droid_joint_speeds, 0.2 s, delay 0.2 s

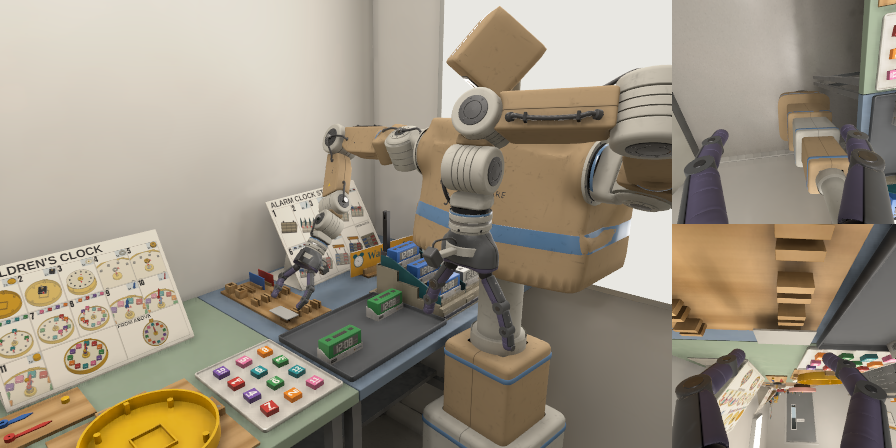R joints 62 97 -126 124 18 -22 -17, 299 -458 67, 68 7 -73, -10 100 1, 90, tips 0 -54 146, 0 53 146. L joints 118 23 -101 105 -83 25 -99, 367 180 273, 0 0 -100, 0 -100 0, 126, tips 0 75 146, 0 -74 147. Torso joints 603. Base. Camera 926 601 636, -58 -76 -29, -79 61 -3

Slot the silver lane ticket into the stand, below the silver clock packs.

[-0.12, -0.28, -0.19, -0.20, 0.40, -0.02, -0.05, 0.28, 0.000, 0.000, 0.000, 0.000, 0.000, 0.000, 0.00, 0.00, 0.00, -0.01, 0.00, 0.00, 0.00, 0.00, 0.000, 0.000, 0.000, 0.000, 0.000, 0.000, 0.000, 0.000, 0.000, 0.00]
